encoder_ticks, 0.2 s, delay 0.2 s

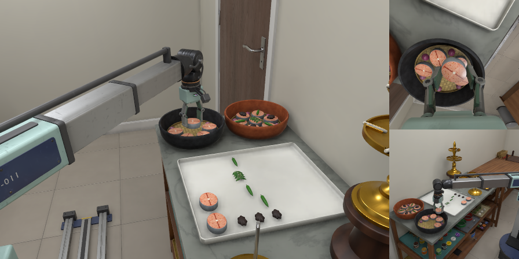R joints 42 91 206 206 0 -91 116, 700 -579 108, -1 0 -100, -38 93 0, 53. Torso joints 613. Base. Camera -326 -384 647, 86 -17 -48, -21 -98 -3
2521,3082,206,206,2044,1011,3371,53,613,0,0,2048

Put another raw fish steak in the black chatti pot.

2464,3079,242,241,2047,1016,3833,51,613,0,0,2048
